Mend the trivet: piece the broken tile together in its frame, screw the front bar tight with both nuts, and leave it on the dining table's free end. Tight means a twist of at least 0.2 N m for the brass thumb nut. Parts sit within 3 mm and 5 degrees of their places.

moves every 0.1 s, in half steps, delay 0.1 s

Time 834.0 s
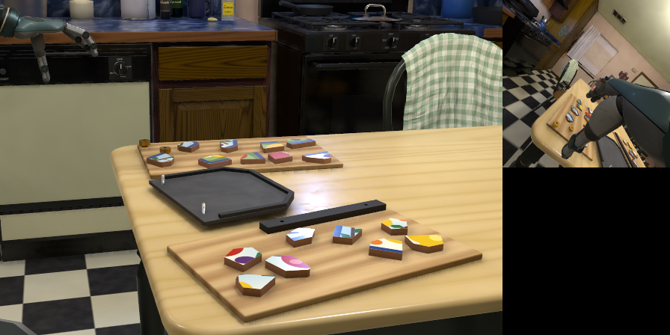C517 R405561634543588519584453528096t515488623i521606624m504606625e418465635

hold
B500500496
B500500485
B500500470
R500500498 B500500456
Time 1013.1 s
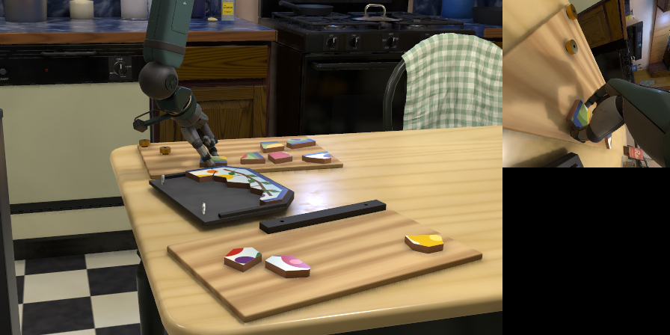C517 R486607612549587494511500599029t515516624i515576626m506544574e470473598

Rt501513498m500500497
Rt500514498i501486498m500500497
Rm500500497
Rm500500497
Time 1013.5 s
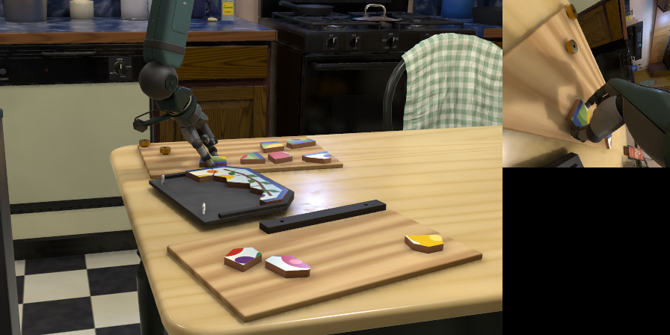C517 R486607612549587494511500599028t515517624i515575625m506544569e470473598

Rm500500497
hold
Rt501514498m500500497
R502500500500504504500
R502498500501510510500m500500497
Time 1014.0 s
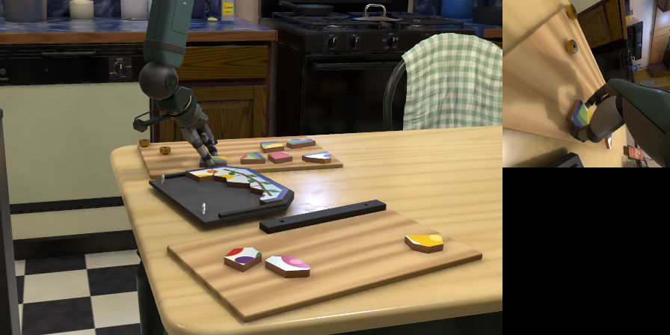C517 R486607612548588494512500599028t515517624i515575626m506544565e470472598

R506496501505524524500
R508496501508538533500
R508498499510542535500m500501499
R506496499511540529500
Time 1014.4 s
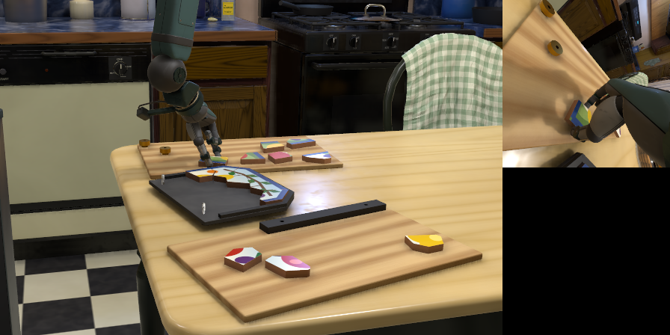C517 R486607612527596490535500594028t515517624i515575626m506544563e472468597

R502492500508526519500
R500486500503512510500
R500468496502506504500
R499450490502506502500
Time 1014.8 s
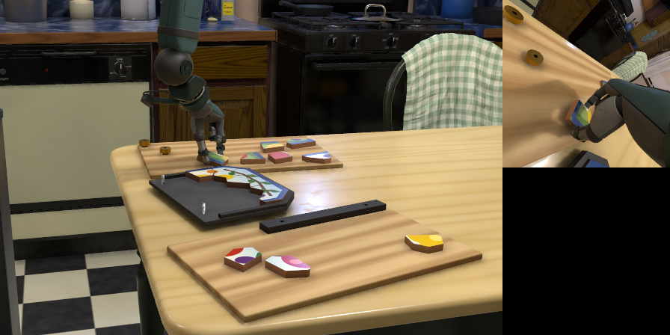C517 R486604612516598491547500588028t515517624i515575626m506545563e473463596

R495448472502512504500
R490460449505520507500
R485476419507528509500
R480490396507536509500
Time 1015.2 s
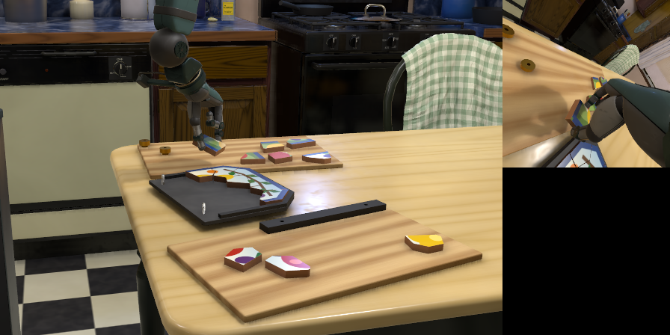C517 R484595602510599493559500581028t515517624i515575626m506545563e477456592

R475500382507540511500
R475504382509544509500
R478508394509544507500
R484512411509540507500
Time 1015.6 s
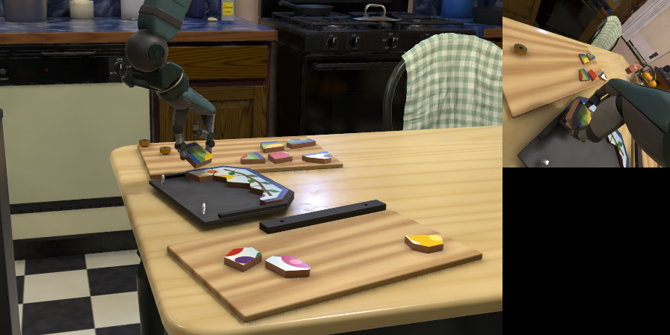C517 R478596578502600498581500558028t515517624i515575626m506545563e487463580

R489512441507528505500
R494508466504518502500
R498504484
hold
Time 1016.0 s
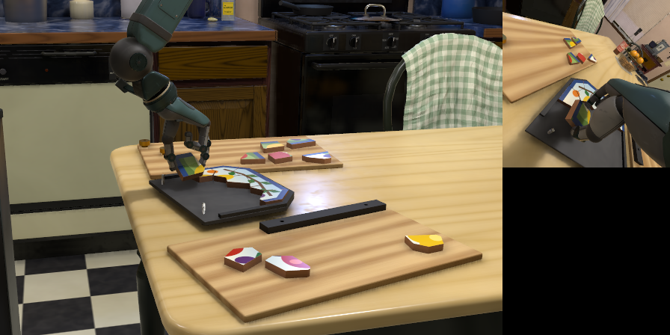C517 R476597570500600502589500545028t515517624i515575626m506545563e491468573

hold
hold
hold
R502502498500502502500
R502506498500504502500t500514498i502486497
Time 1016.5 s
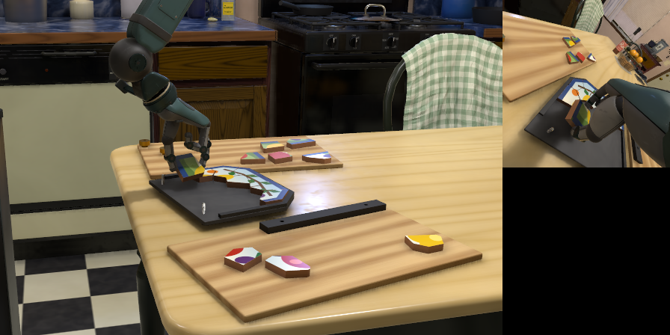C517 R476598570499600502589500545028t515517624i515575626m506545563e491468573

R502512496502504502500
R502520496502504500500
R502528498502504500500
R500530500
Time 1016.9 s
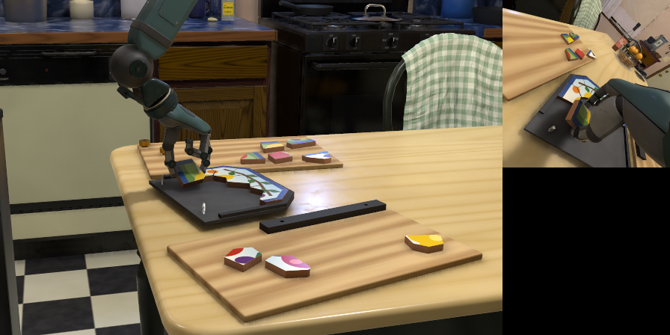C517 R477602569499600503591500542028t514517624i515575625m506545563e491472572

R500524500
R500514500t500510499i501490499
R500508500t500503500i500497500
Rt500499500i500501500
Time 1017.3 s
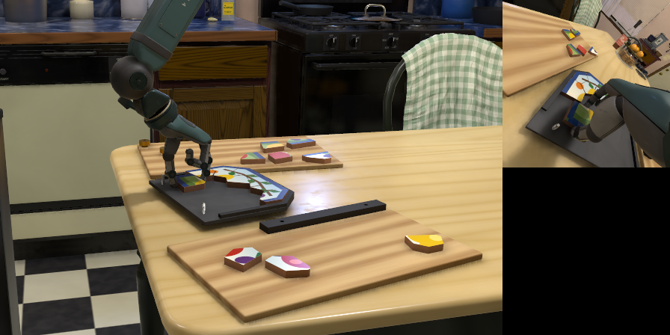C517 R477606569498600503591500542029t514516624i515575626m506545563e491475571

Rt500497500i500503500
Rt500496500i500504500
hold
Rt501499500i500502500m500499504
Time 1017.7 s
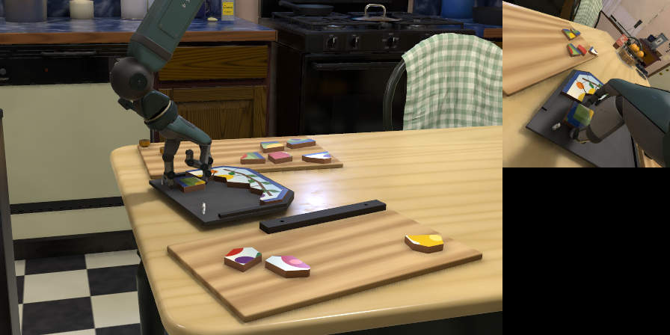C517 R477606569498600503591500542035t514512624i515579626m506545563e491476571

Rt501501500m500498507
Ri500501500m500499508
Rm500500506
Rm500501504
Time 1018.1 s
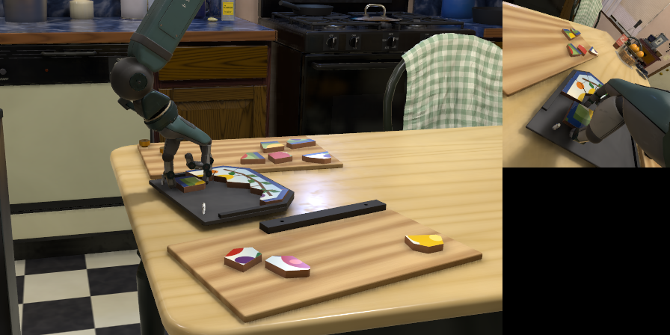C517 R477606569498600503591500542034t515513624i515580626m506543571e491476571

R500498500m500500503
R500496500m500500502
R500486500
R500478498500502502500
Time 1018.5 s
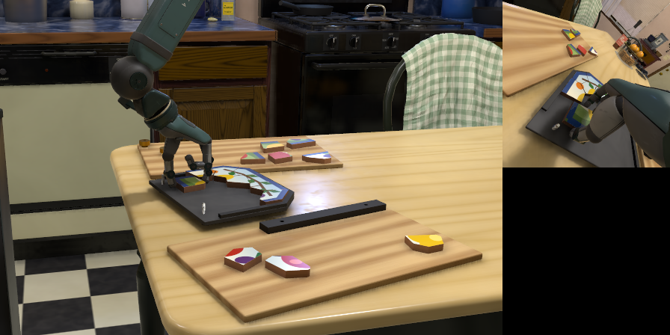C517 R477604569499600503591500542034t515513624i515580626m506543574e491474572

R499480492503512508500
R498488484508526515500
R495492474515546524500
R494494464519560528500
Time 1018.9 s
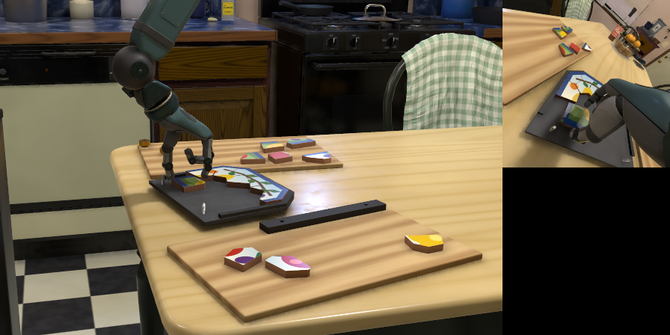C517 R476601566489599510597508524034t515513624i515580626m506543574e493470568

R492496465519562526500
R492498469516554520500
R496504480511534511500
R499512490504514504500
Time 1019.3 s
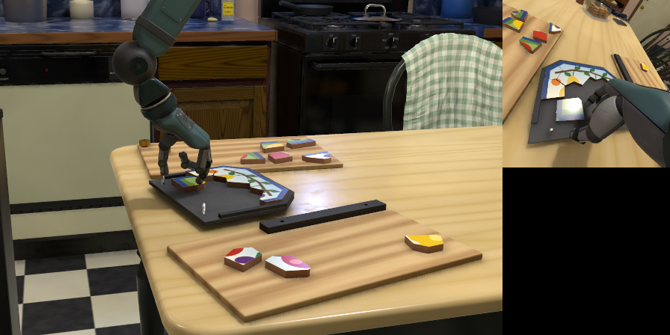C517 R474601561482594528597522488034t515513624i515580626m506543574e496469561

R500516496500504502500
R500514498
hold
hold
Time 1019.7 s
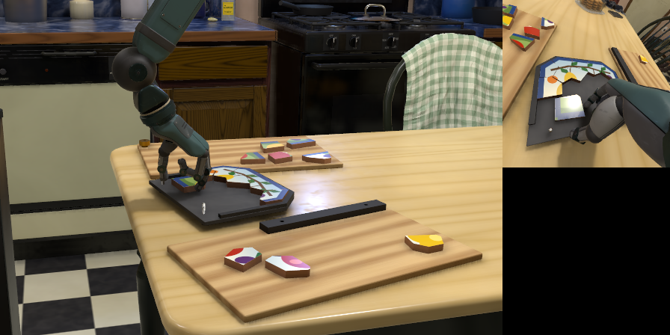C517 R474603561481594528596523487034t515513624i515580626m506543574e496471560

hold
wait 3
R498500502
R496500502500498500500
R494500505
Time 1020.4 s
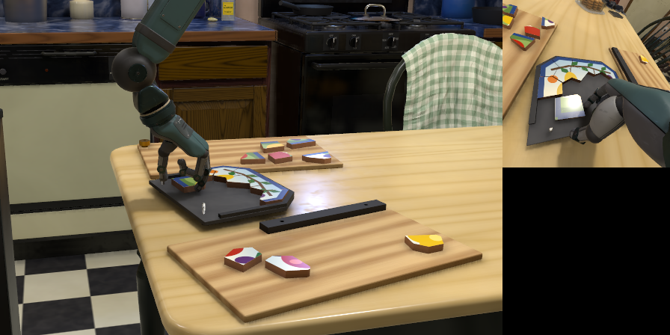C517 R473603561481594528597523487034t515513624i515580626m506543574e496471560

R493500509500496500500
R491500513500492500500
R492500517500492498500
R490500517500490500500
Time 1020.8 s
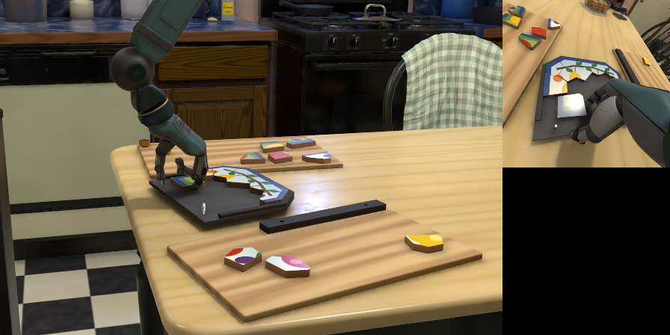C517 R472603563481594528597522492034t515513624i515580626m506543574e495472564

R488500519500490500500
R490500519500492500500
R492500515500494500500
R495500511500494500500
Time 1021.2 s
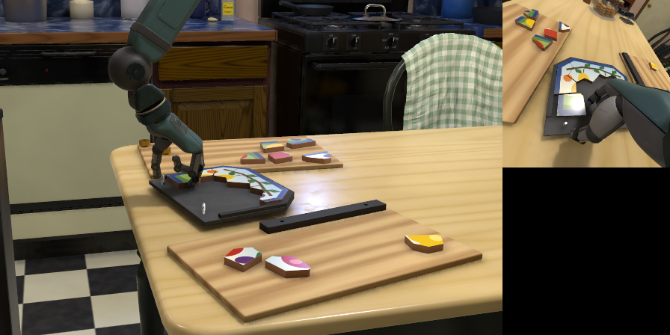C517 R470603567479594526597523498034t515513624i515580626m506543574e492472569

hold
R498500502
hold
hold
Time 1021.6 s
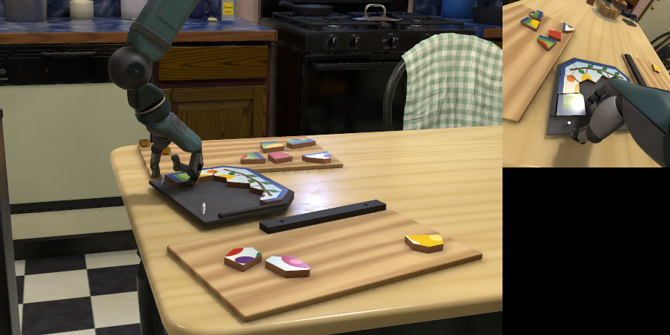C517 R469604568478594526597523499034t515513624i515580626m506543574e492472570

hold
R498500498
R498500496500502500500
R493500493
R491500491500502500500
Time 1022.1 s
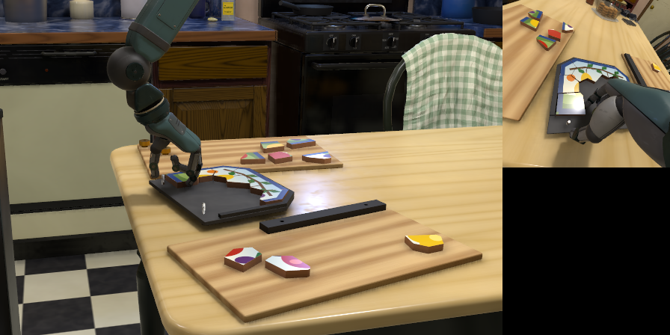C517 R469604567479594526597523499034t515513624i515580626m506543574e492472569

R493500495
hold
R498500502500498500500
R496500504
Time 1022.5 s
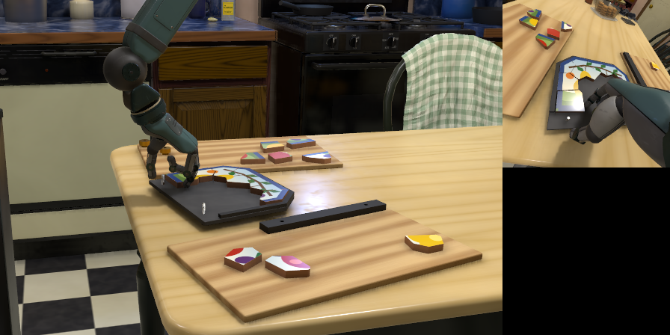C517 R468604566479594526597523499034t515513624i515580626m506543574e492473569

R498500502500498500500
hold
hold
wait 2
R500492500
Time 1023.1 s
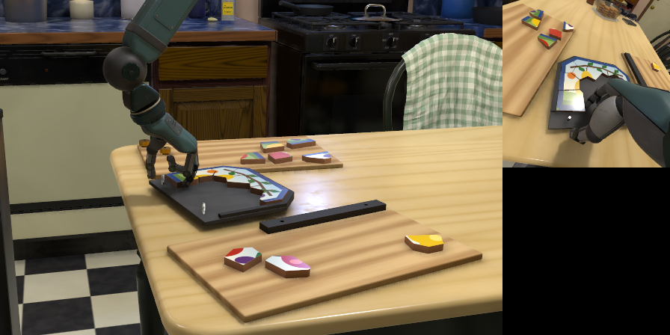C517 R467604567478594526597523499034t515513624i515580626m506543574e492473570

R500484500
R504472500
R509468495498500498500t500494500i500506500
R526476483496504498500
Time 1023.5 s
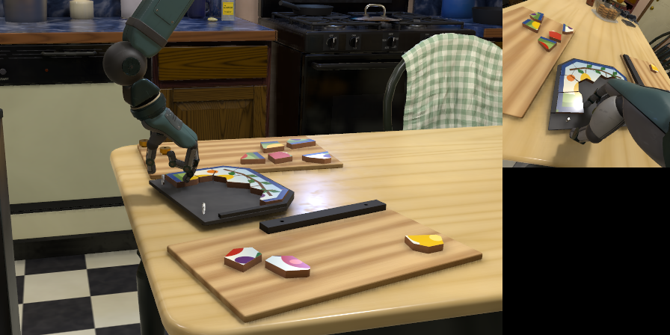C517 R468599566479594526597522499034t515513624i515581626m506543574e493468569

R547488473494506497500i500505500
R572496460493510495500
R591498447491514495500
R602498438492514497500
